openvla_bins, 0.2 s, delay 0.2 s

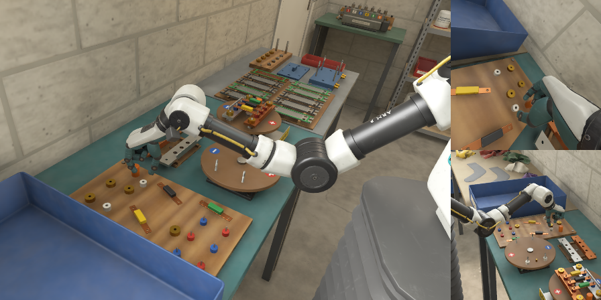R -211 49 857, -12 82 55, -99 -12 -4, 15, tips 15 26 125, 16 68 126, 6 43 74, -10 40 66, -22 39 59. Base. Camera 598, 12 -82 -56

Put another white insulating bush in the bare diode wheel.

128 129 129 128 129 128 38 128 128 128 128 128 128 128 128 128 128 128 128 128 128 128 128 128 128
